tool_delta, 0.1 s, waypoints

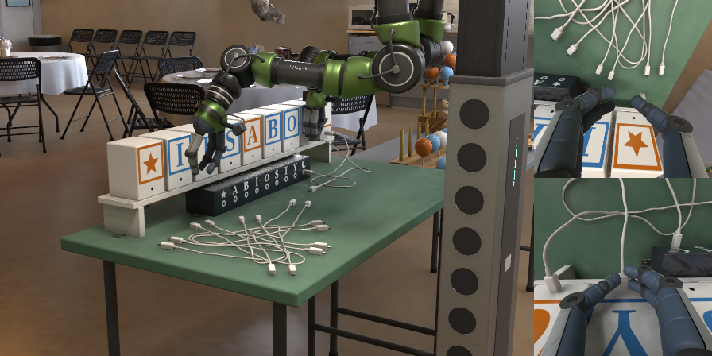R 145 414 2238, -3 100 2, -47 0 -88, 5, tips 0 -11 144, 12 9 146, -12 13 147. L -147 367 1614, -22 97 13, -53 0 -85, 21, tips 0 20 145, 12 -18 146, -12 -18 146. Base. Camera 1328, 0 24 97, 100 1 0

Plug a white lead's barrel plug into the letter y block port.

R489499499500498500495t500513494i500492497m500486495 L499500501500500499501t500500500i500500500m500500500 B500500501
